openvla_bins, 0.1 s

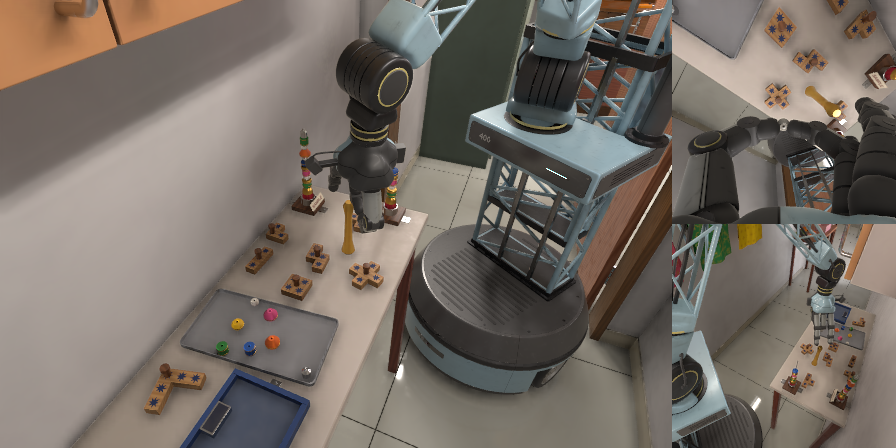R 47 -15 791, -2 70 71, -23 -70 68, 8, tips 0 -17 158, 30 100 174, 0 14 160, -30 100 174. Base. Camera 1357, -1 -77 -63

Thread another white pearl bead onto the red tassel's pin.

135 112 136 127 117 119 0 128 128 128 128 128 128 128 128 128 128 128 128 128 128 128
